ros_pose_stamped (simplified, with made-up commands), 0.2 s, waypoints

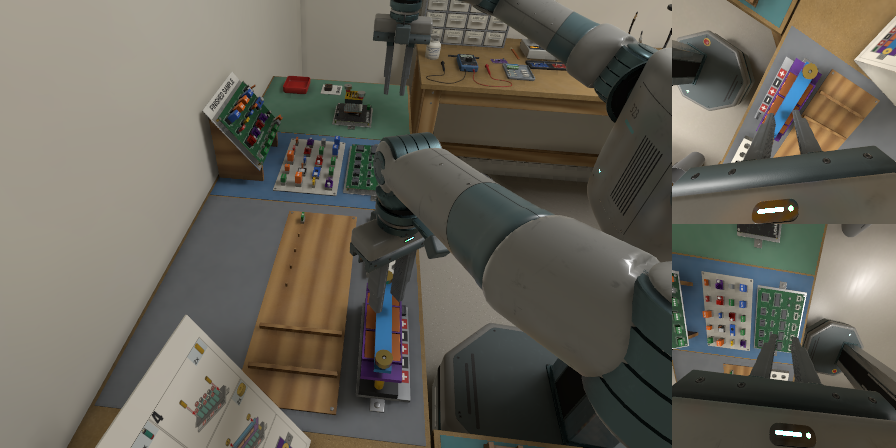R 557 -317 234, 1 1 -100, -100 -7 -1, 28. L 516 260 132, -1 0 -100, 74 67 0, 33. Base. Camera 539 695 669, 11 -74 -67, -98 -17 3
right_pose: {position: {x: 0.5571, y: -0.3167, z: 0.2345}, orientation: {x: -0.730, y: 0.684, z: 0.000, w: 0.004}}
right_gripper: {position: 0.0278}
left_pose: {position: {x: 0.5162, y: 0.2603, z: 0.1316}, orientation: {x: -0.404, y: -0.915, z: 0.001, w: 0.003}}
left_gripper: {position: 0.0335}
base: {forward: 0.0000, left: 0.0000, turn_left: 0.000}

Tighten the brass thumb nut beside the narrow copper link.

right_pose: {position: {x: 0.5571, y: -0.3168, z: 0.2345}, orientation: {x: -0.730, y: 0.684, z: 0.000, w: 0.004}}
left_pose: {position: {x: 0.5182, y: 0.2393, z: 0.1318}, orientation: {x: -0.102, y: -0.995, z: -0.002, w: 0.001}}
base: {forward: 0.0002, left: 0.0000, turn_left: 0.000}
